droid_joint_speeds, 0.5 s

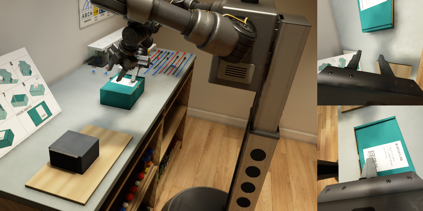R joints 84 32 -105 102 -37 7 67, 505 -62 93, -1 62 -78, 100 3 1, 0. L joints 112 29 -115 130 -61 -21 77, 504 159 205, 45 -16 -88, -82 31 -48, 50. Torso joints 796. Base. Camera 49 1160 663, 22 -85 -47, -95 -29 8

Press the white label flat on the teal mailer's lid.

[0.00, 0.00, 0.00, 0.00, 0.00, 0.00, 0.00, 1.00, 0.00, 0.00, 0.00, -0.02, 0.00, 0.00, -0.02, 0.55, 0.000, 0.000, 0.000, 0.000]
